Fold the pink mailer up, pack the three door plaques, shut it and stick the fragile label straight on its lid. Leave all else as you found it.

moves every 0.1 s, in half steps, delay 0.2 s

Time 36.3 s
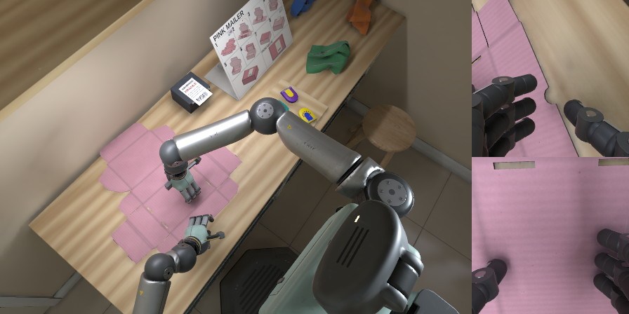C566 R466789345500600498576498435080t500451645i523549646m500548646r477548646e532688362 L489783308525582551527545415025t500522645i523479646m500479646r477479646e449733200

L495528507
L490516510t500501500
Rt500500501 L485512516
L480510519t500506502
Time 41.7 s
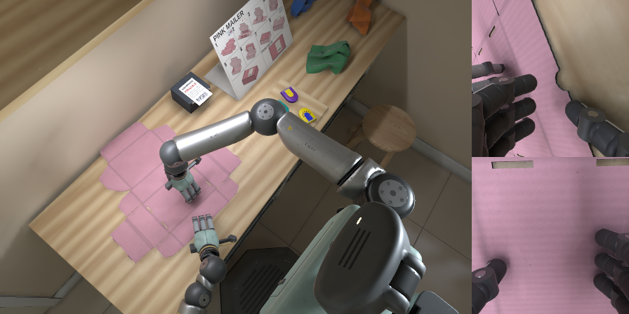C566 R466789344500600498576498435081t500450645i523548647m500548646r477548646e531688362 L485787310480570569511571431026t500523645i523479646m500479646r477479646e464744186

Rt500500499 L493502503514498515500t500504502
L493502505510498512500
Ri500503501 L493500505508500510500t500503501
L493498505508500510500t500502501
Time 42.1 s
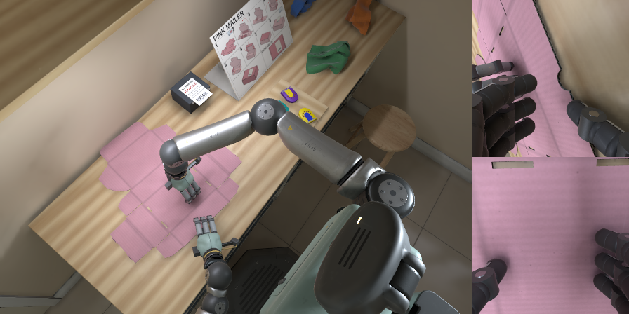C566 R466789345500600498576498435081t500450645i523548647m500548646r477548646e531688362 L486786309474562574504578437028t500525645i523479646m500479646r477479646e467747184

L493498503508500510500t500501501
Rt500500501i500504502 L495496503508500510500t500500501
L495494503508498510500t500498500
Lt500497500
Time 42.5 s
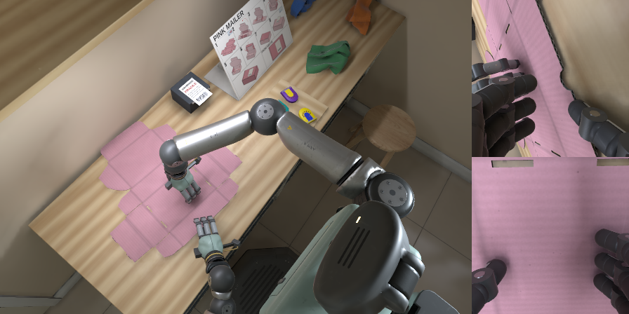C566 R466789345500600497576498435081t500450644i523548646m500548646r477548646e531688362 L486786309471557577500581441029t500526646i523479646m500479646r477479646e470748183

L493496505503500505500t500496499
Lt500495499
Lt500494498
Ri500505502 Lt500493498
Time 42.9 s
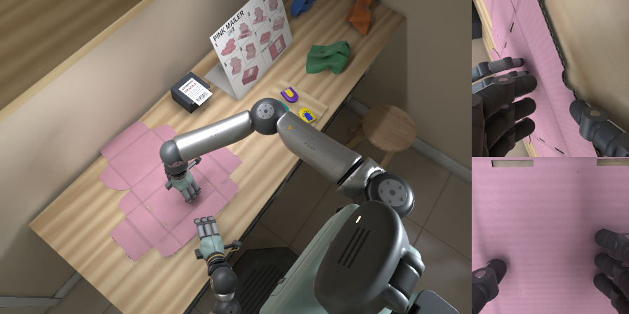C566 R466789345500600498576499435081t500450645i523547646m500548646r477548646e532688362 L486785309469554579498582443030t500527647i523479646m500479646r477479646e472750183

Lt500493498
Lt500493498
Lt500493498
Lt500493498
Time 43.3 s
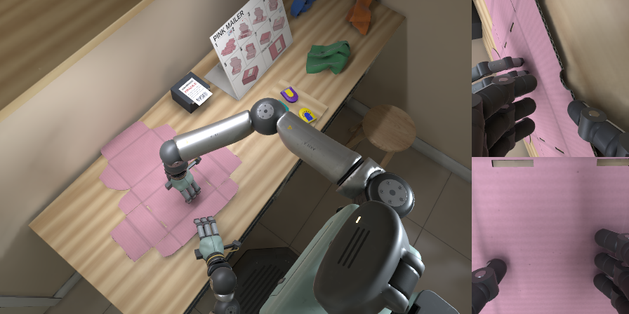C566 R466789345500600498576499435081t500450645i523547646m500548646r477548646e532688362 L486785309469554579498582443028t500525646i523479646m500479646r477479646e472750183

L495496505t500493498
Lt500493499
Ri500506502 Lt500493499
L495496505t500493499
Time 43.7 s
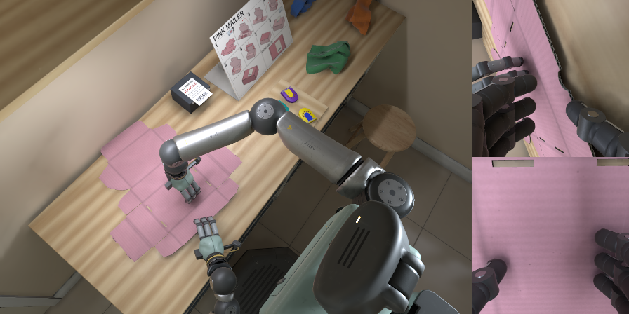C566 R466789345500600498576498435080t500450645i523548647m500548646r477548646e531688362 L485785309469554578498582443026t500523645i523479646m500479646r477479646e472750183

L491494505
L489492504
Ri500506501 L487488504
Rt500501499 L491486505
